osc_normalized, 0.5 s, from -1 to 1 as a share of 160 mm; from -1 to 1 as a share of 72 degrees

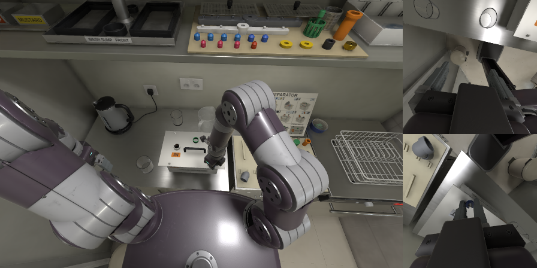R 316 -48 178, 0 0 -100, -75 66 0, 20. L 219 401 357, 1 -1 -100, 0 -100 1, 94. Base. Camera 12 5 905, 55 1 -83, 3 -100 0

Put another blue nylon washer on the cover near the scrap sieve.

[-0.002, -0.002, -0.001, 0.000, 0.000, 0.000, 0.34, -0.002, -0.002, 0.001, 0.000, 0.000, 0.000, -1.00, 0.000, 0.000, 0.000]
